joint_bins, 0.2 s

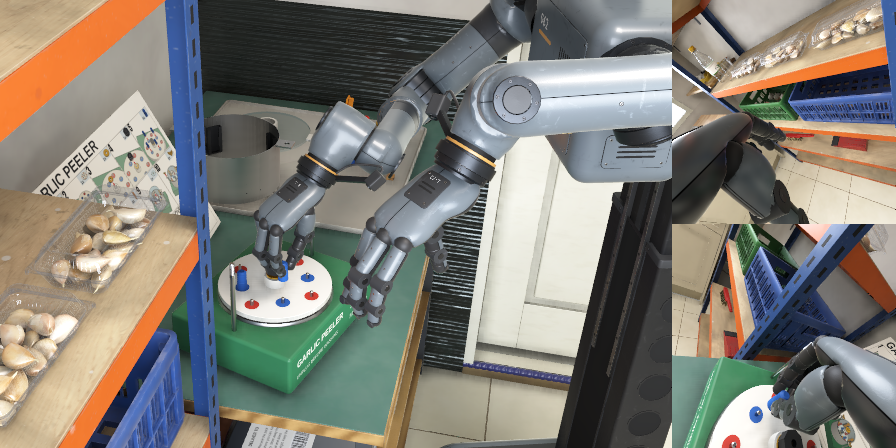R joints 36 21 -57 105 16 -71 41, 533 86 164, 6 3 -100, 84 54 7, 4, tips 16 36 123, 24 58 125, 6 57 124, -14 43 56. L joints 65 134 -65 123 -88 55 -134, 428 432 384, 0 -1 -100, -87 -50 1, 96, tips 17 13 122, 29 -106 123, 6 -107 125, -18 -107 121. Torso joints 742. Base. Camera 593 1201 958, -10 -83 -54, -99 10 3

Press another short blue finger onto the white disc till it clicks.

128 127 127 126 127 129 128 0 127 121 132 129 131 129 128 131 130 128 128 128 128 128 127 127 128 127 127 255 128 128 128 128 128 128 128 128 128 128 128 128 128 128 128 128
